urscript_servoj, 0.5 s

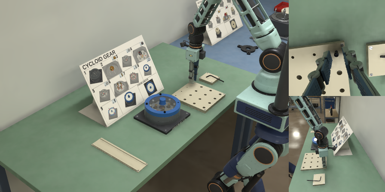R joints -9 33 -18 119 19 31 -31, 448 -42 32, 0 0 -100, 15 -99 0, 25. Torso joints 375. Base. Camera -506 1442 1064, 55 -63 -55, -76 -65 0
servoj([-0.1648, 0.5835, -0.3118, 2.0725, 0.3350, 0.5338, -0.5442])
rq_move(208)
set_torso([0.375])
set_base([0.000, 0.000, 0.0000])

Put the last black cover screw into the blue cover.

rq_move(255)
